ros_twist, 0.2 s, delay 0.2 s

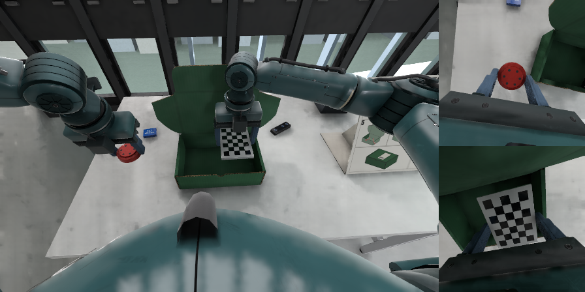R 446 -83 127, 0 0 -100, -2 -100 0, 89. L 389 191 182, 25 0 -97, 0 -100 0, 54. Base. Head -5 50. Camera 106 -7 512, 64 -6 -77, -9 -100 0

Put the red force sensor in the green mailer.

right_twist: {linear: {x: 0.001, y: 0.001, z: -0.137}, angular: {x: 0.00, y: 0.00, z: 0.00}}
right_gripper: {position: 0.080}
left_twist: {linear: {x: 0.000, y: 0.000, z: 0.000}, angular: {x: 0.00, y: 0.00, z: 0.00}}
left_gripper: {position: 0.045}
cmd_vel: {linear: {x: 0.000, y: 0.000}, angular: {z: 0.00}}
head: {pan: 0.00, tilt: 0.00}
